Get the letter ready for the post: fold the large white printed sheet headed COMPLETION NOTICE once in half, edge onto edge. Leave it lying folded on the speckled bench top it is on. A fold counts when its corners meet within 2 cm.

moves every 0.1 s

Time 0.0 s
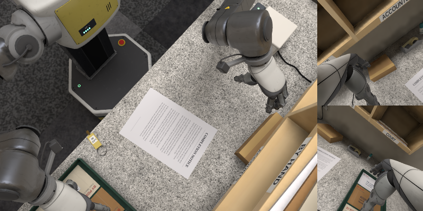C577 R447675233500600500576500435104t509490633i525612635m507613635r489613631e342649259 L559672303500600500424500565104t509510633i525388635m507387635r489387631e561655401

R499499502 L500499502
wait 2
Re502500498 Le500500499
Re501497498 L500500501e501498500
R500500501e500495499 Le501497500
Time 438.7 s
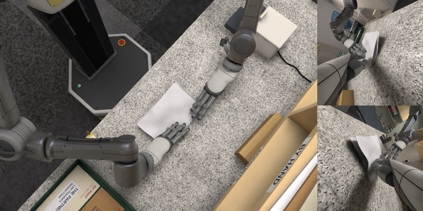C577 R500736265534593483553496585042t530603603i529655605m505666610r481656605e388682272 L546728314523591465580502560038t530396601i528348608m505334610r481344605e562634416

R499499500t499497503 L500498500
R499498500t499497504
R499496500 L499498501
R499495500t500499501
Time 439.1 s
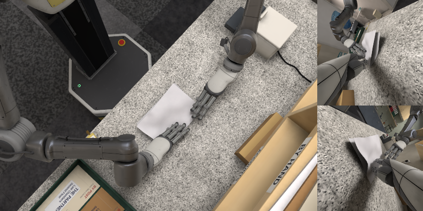C577 R500735265534593483553497585044t529600606i529655605m505666610r481656605e388682272 L546727314523591465580502560038t530396601i528348608m505334610r481344605e562634415

R500495501t501502498 L499498501
R500495501t501504496
R499495501t501504496 L499498501
R499495501
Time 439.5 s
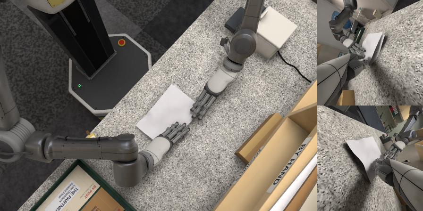C577 R500734265533593482553497585041t530604602i529655605m505666610r481656605e388681271 L546727314523591465580502560038t530396601i528348608m505334610r481344605e562633415

R499495501 L500498501
R500494501 L500498501
R500493501
R500493501 L499498501
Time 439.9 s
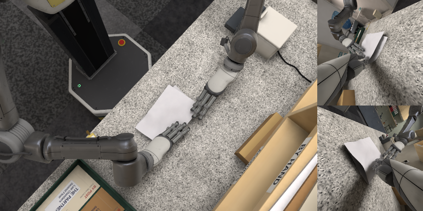C577 R500732265533593482553497585040t530605601i529655605m505666610r481656605e387681271 L546727314523591465580502560038t530396601i528348608m505334610r481344605e562633416

R499493500
R499493500 L499498501
R499492501 L499498501
R500493501
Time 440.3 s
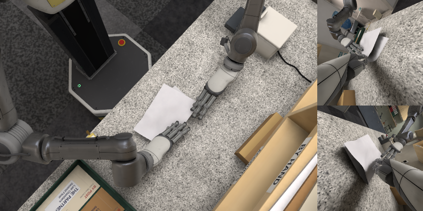C577 R500729265534593482553497585040t530605601i529655605m505666610r481656605e387680270 L546726314523591465580502560038t530396601i528348608m505334610r481344605e562632416

hold
hold
R499499501
hold
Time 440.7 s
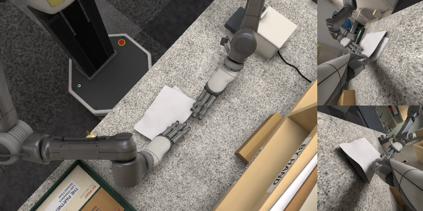C577 R500728265533593482553497585040t530605601i529655605m505666610r481656605e387680270 L546726314523591465580502560038t530396601i528348608m505334610r481344605e562632416

hold
hold
hold
hold
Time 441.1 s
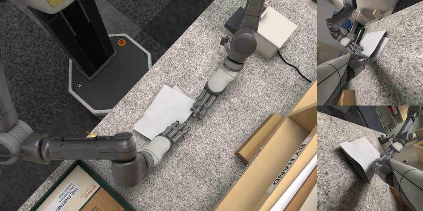C577 R500728265533593482553497585040t530605601i529655605m505666610r481656605e387680270 L546726314523591465580502560038t530396601i528348608m505334610r481344605e562632416

hold
R499497501 L499498501
R499496501 L499497501
R500495501 L500496501
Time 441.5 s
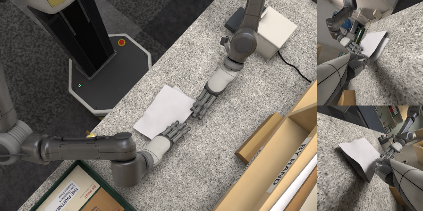C577 R500728265533593482553497585040t530605601i529655605m505666610r481656605e387679269 L546726314523591465580502560038t530396601i528348608m505334610r481344605e563632416

R500494501 L500495501
R500493500 L499494501
R499493500 L499494500
R499493501 L499494500
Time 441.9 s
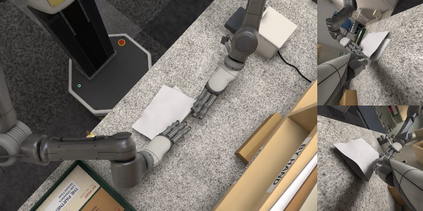C577 R500725265533593482553497585040t530605601i529655605m505666610r481656605e387679269 L546724314523591465580502560038t530396601i528348608m505334610r481344605e563630416

R499493501 L499493501
R499492501 L499492501
R499491501 L499491501
R500490501 L500491501
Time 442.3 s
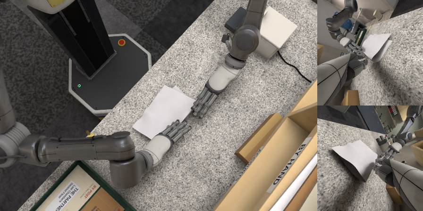C577 R500722265534593482553497585040t530605601i529655605m505666610r481656605e387678268 L546721314523591465580502560038t530396601i528348608m505334610r481344605e563628416

R500489501 L500490501
R499488501 L499488501
R499488501 L499488501
R499492501 L499492500
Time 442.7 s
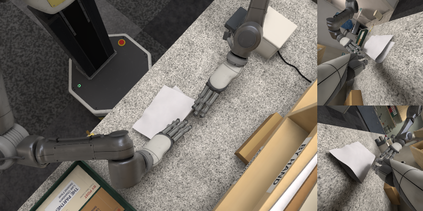C577 R500717265534593482553497585040t530605601i529655605m505666610r481656605e387676266 L546716314524591465580502560038t530396601i528348608m505334610r481344605e564624416

hold
hold
L500499501
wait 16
L499499501
hold
hold
hold
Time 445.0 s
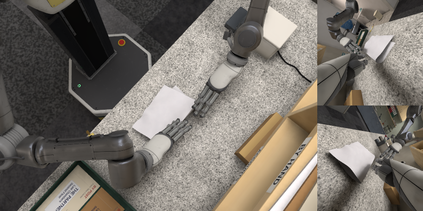C577 R500717265533593482553497585040t530605601i529655605m505666610r481656605e387676266 L546716314523591465580502560038t530396601i528348608m505334610r481344605e564623416

hold
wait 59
R493504496e499502502 L491504499501500501500
R487508492501500501500e495502502 L484509498502499502500
R485511490 L481511497502499502500
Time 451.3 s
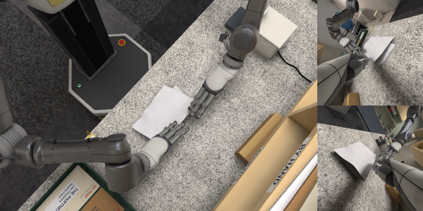C577 R497720263533593483553497585040t530605601i529655605m505666610r481656605e385676267 L542719313522592467579503561038t530396601i528348608m505334610r481344605e564624414

R486511491501500501500 L483510497
R488510492 L486510498502500501500
R490509494501500501500 L489510499502499502500
R493508496 L492509499502499502500
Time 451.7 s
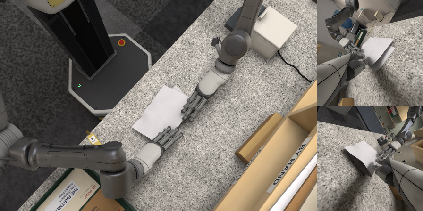C577 R492724259532593484553496585040t530605601i529655605m505666610r481656605e382676267 L536723312520593470578503562038t530396601i528348608m505334610r481344605e563626410

R495507498500500502500 L494509499502500502500
R497507499 L497508500
R499507500 L500508500
R500506501 L502507500
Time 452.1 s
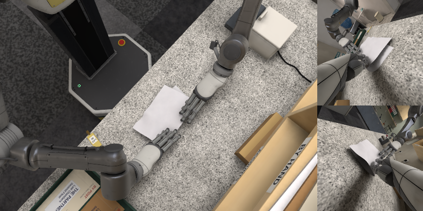C577 R491728258530594484553497585040t530605601i529655605m505666610r481656605e382677267 L535727311519594472579503562038t530396601i528348608m505334610r481344605e562629408

R501506501 L503506499500501500500
R501506501 L503506499
R501505501 L503506499
R501505501 L503506498
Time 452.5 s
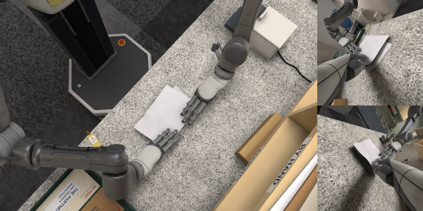C577 R492731258530594484553497585040t530605601i529655605m505666610r481656605e382678268 L537730310518594472579503561038t530396601i528348608m505334610r481344605e561632407

R501505501 L502506498500501500500
R501506501 L503506498
R501506500 L503506499
R501505500 L504506498500501500500
